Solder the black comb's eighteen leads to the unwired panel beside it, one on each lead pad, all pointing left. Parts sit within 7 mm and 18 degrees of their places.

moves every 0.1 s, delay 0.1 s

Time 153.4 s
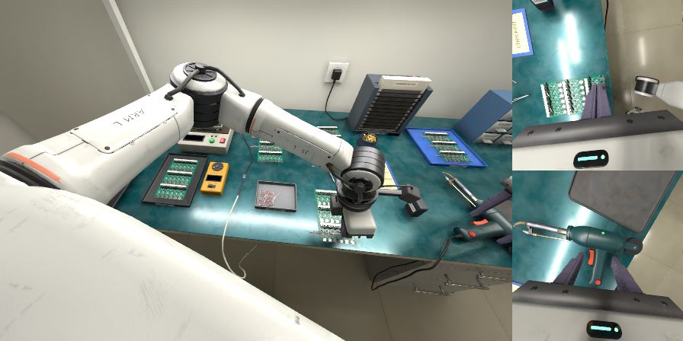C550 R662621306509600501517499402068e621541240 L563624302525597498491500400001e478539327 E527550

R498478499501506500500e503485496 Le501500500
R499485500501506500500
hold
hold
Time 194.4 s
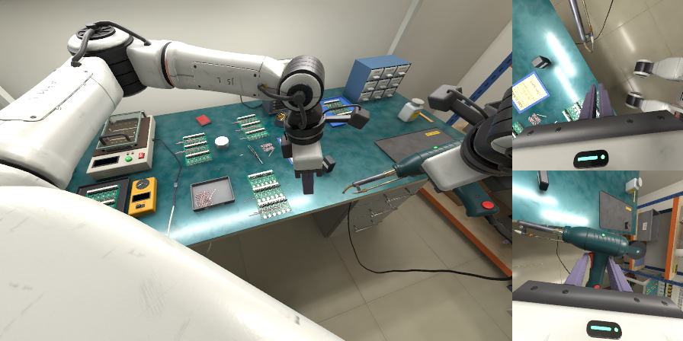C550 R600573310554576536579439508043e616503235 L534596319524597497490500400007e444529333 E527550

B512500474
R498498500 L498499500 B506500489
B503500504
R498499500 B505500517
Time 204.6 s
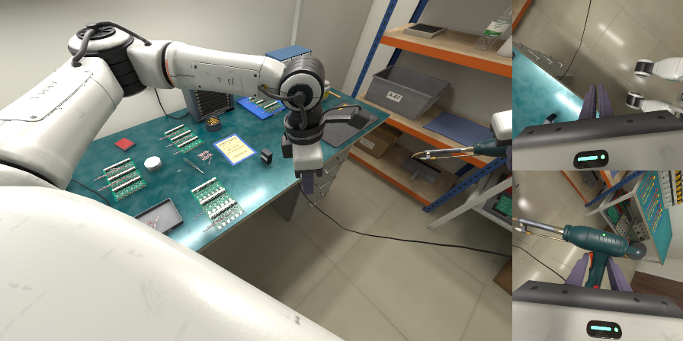C550 R649573319565576503572440466043e615511244 L534596319524597498490500400007e443529333 E527550

R498499502 L499500501 B499500495
B500500506
B499500517
L499500500 B498500528
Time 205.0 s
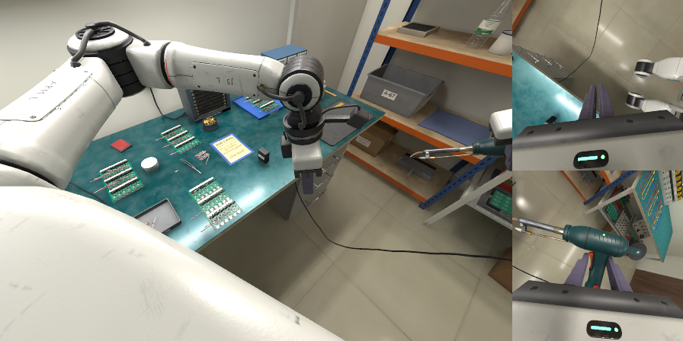C550 R649573319565576503572440466043e615511242 L534597319524597498490500400007e444529334 E527550

R499498501500499499500 B497500539
L499500500 B496500548
R499499501 L499500500 B496500556
L499500500 B496500563
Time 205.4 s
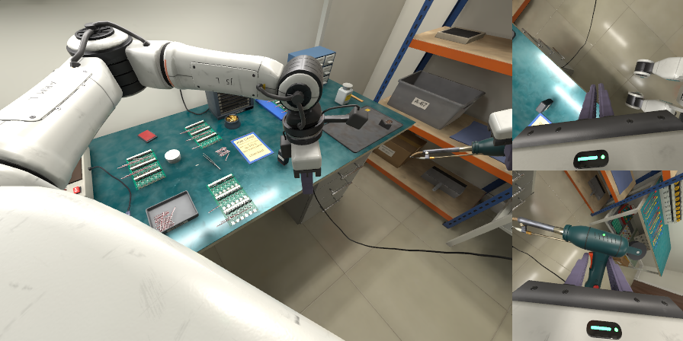C550 R649573320565576503572439467043e615511241 L534597319524597497490500400007e446529335 E527550

R499499500 B496499569
L499500500 B495499574
R499498500 B495500576
B495500577
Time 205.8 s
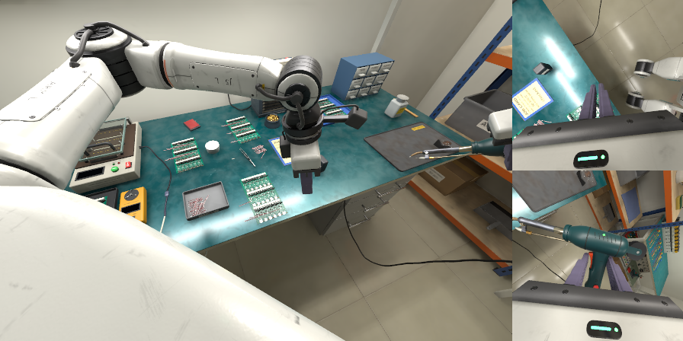C550 R648573320565576503572439467043e615511240 L533597319524597497490500400007e447529335 E527550

R499499501 B495500576
B495500574
B495499570
B496499565
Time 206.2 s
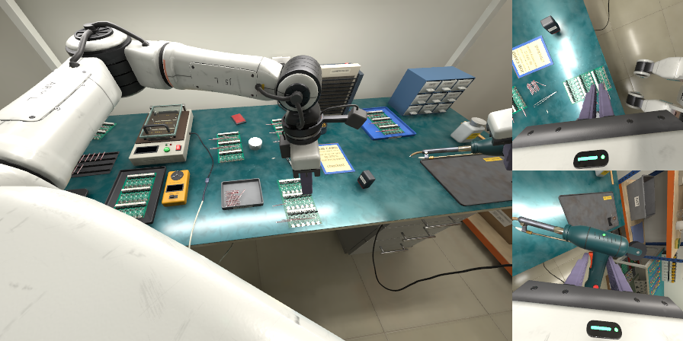C550 R648573320565576503572439467043e615511241 L534597319524597497490500400007e446529335 E527550

R500499499 B496500558
B497500549
R500498499 B497500539
R501499499 B498500530
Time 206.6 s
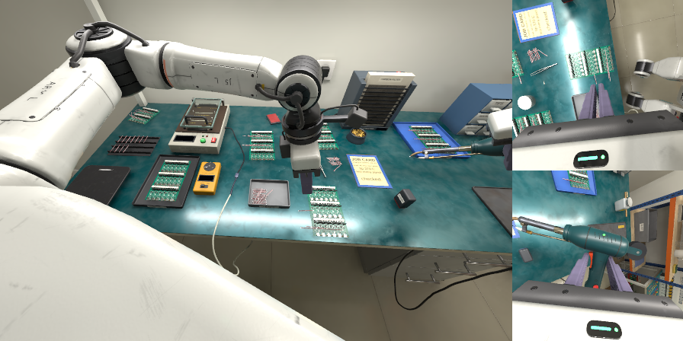C550 R648573320565576503572439467043e615511242 L534597319524597497490500400007e445529334 E527550

L501500499 B499500519
R500499499 B500500508
R501500498 L501500500
hold
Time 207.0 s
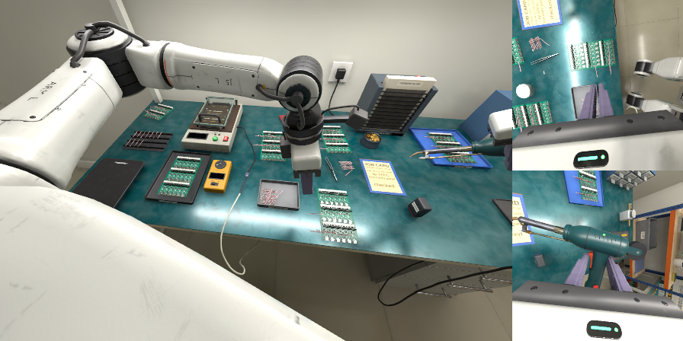C550 R648573319565576503572439467043e615511243 L534597319524597497490500400007e443529333 E527550

R500499500
hold
hold
hold
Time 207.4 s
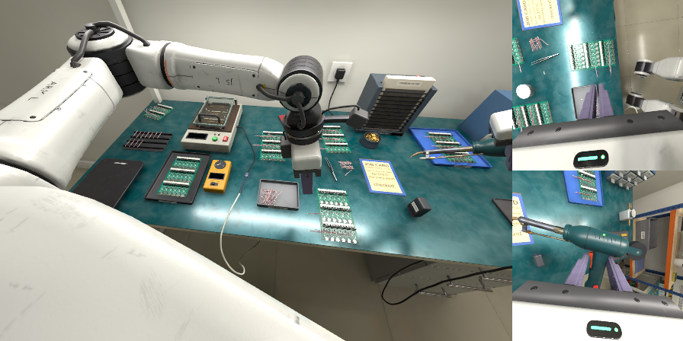C550 R649573319565576504572439467043e615511243 L534597319524597497490500400007e444529333 E527550

hold
hold
hold
hold
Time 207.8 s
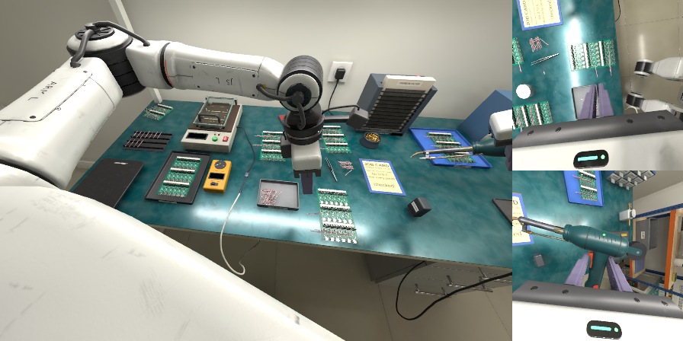C550 R649573319565576504572439467043e615511243 L534597319524597497490500400007e444529333 E527550

hold
hold
hold
hold
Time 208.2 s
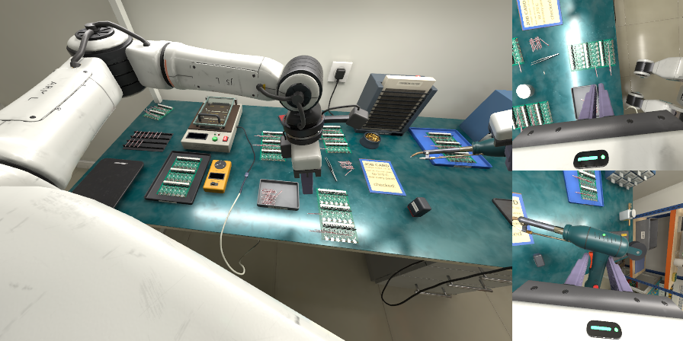C550 R649573319565576504572439467043e615511243 L534597319524597497490500400007e444529333 E527550

hold
hold
R500499500500500500508 L498491501
L495483505
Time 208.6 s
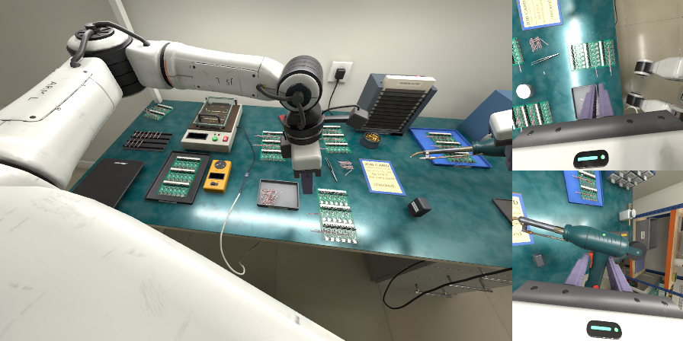C550 R649573319565576504572439467043e615511243 L534596319524597497490500400007e444529333 E527550

L485483516500498499500
R499499500 L472488528500495499500
R499499500500500499508 L462492539500491498500
L457496545500488497500
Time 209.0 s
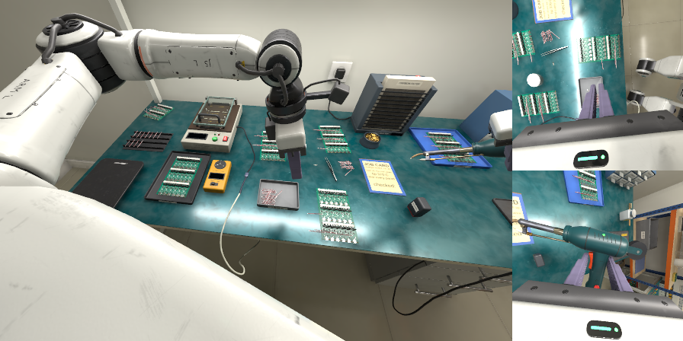C550 R649573319565576504572439467045e615511243 L525590328525597499496500400007e435527332 E527550

R500499500500500500508 L455499546500486497500
L455500546500486497500e459503485
L456500545501485497500e464501484
L456499543501485497500
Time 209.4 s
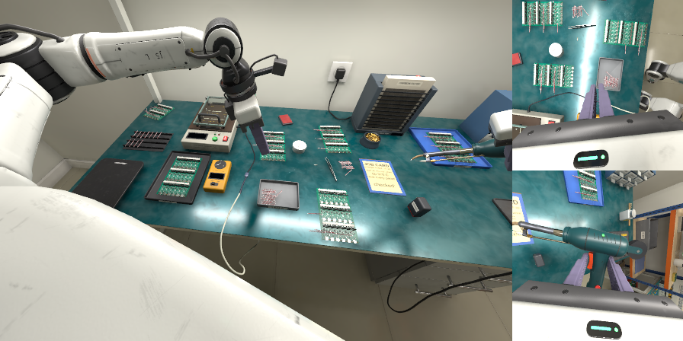C550 R649573319565576504572439467046e615511243 L505589348530595504517499401007e414529327 E527550

L456499541501485497500
L455500538501485497500
L454500534502484498500
L453500531502484498500
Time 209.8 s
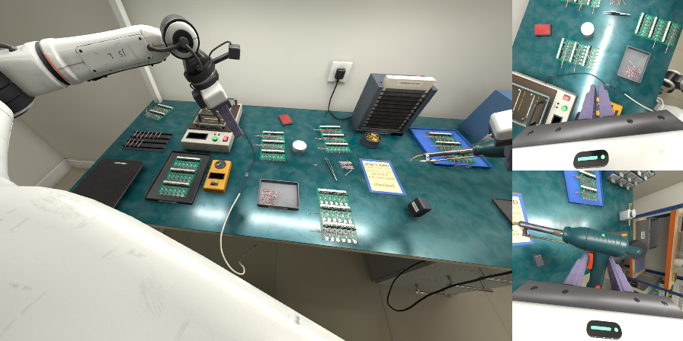C550 R649573319565576504572439467046e615511243 L485589366533593513539499408007e400531319 E527550

L452499529502485497500
L451499527502485497500
L450500523503485498500
L449500520503485498500
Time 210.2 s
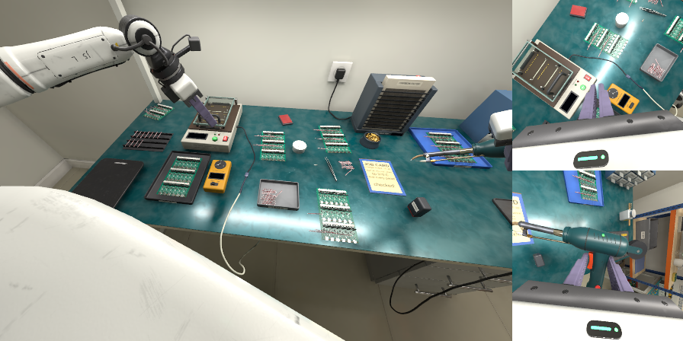C550 R649573319565576503572439467046e615511243 L464588378533592523560499420007e390533310 E527550

L447499518503485498500
L446499515502485498500
L446500512503485498500
L444500510503485498500
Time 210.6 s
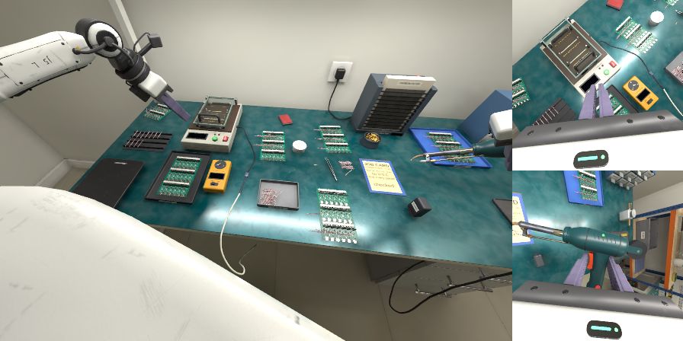C550 R649573319565576503572439467046e615511243 L440588385529589534576500435007e382534300 E527550

L443499509503485498500
L442499508503484498500
Re500500500 L441500507503484499500e490504478
L439503506503485499500
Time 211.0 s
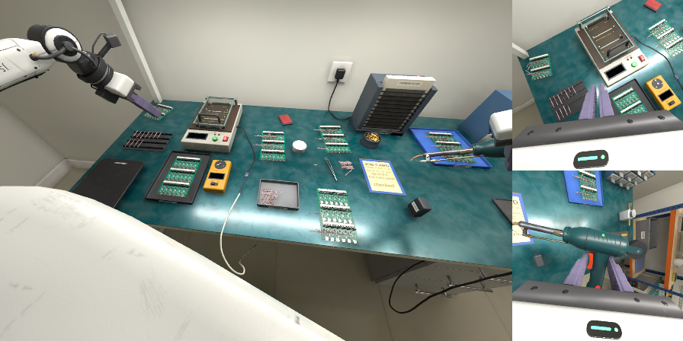C550 R649573319565576503572439467046e615511243 L414588389523587544589499455007e375534289 E527550

L439510507504485499500
L441521506504485500500
L454537505503485500500
R499499500 L468550504503486500500
